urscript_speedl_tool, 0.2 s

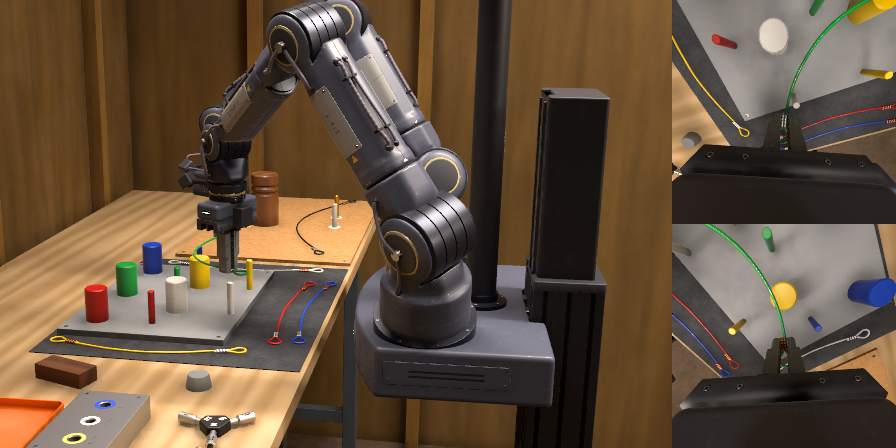R -225 481 1798, 0 100 0, -81 0 59, 9. L -186 481 1570, 0 100 0, 55 0 84, 9. Base. Camera 594, 0 25 97, 100 -1 0

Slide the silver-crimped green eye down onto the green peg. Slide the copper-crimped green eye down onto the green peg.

speedl(in_tool([0.070, 0.087, 0.001, 0.03, 0.00, 0.22]), a=5) # right
rq_move(255) # right
speedl(in_tool([0.076, 0.006, 0.002, 0.01, -0.01, -0.72]), a=5) # left
rq_move(255) # left
set_base([0.000, 0.000, 0.00])
